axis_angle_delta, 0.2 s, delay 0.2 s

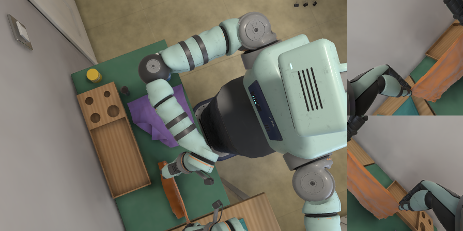R 430 71 221, 4 0 -100, 100 -1 4, 0, tips 10 37 105, 14 43 105, 5 38 53. L 433 268 220, 4 0 -100, -100 1 -4, 0, tips 10 -34 105, 14 -41 105, 5 -38 53. Base. Camera 386 -3 1165, -4 -10 -99, -93 36 0

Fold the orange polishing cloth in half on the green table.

right position: -5.2 0.0 -5.3; rotation: 0.03 1.00 0.00 8.4; gripper: 0.0; thumb: 0.4 1.5 -0.5; index: 0.3 -1.4 -0.6; middle: 0.0 0.0 0.0
left position: -5.2 0.1 -5.2; rotation: 0.02 1.00 0.00 8.2; thumb: 0.4 -1.6 -0.5; index: 0.2 1.2 -0.6; middle: 0.0 0.0 0.0
base: 0.0 0.0 0.0
